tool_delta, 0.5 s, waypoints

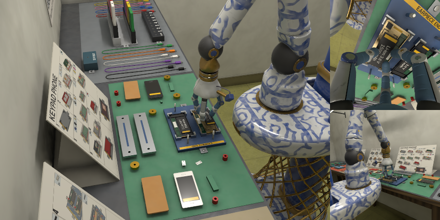R 132 715 891, 0 100 0, -97 0 -23, 27, tips 0 -23 147, 17 12 145, -17 12 146. Base. Camera 768, -1 62 79, 100 1 0

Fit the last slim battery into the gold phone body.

R499499507500500501485t500505498i499497499m501497499 B500500500
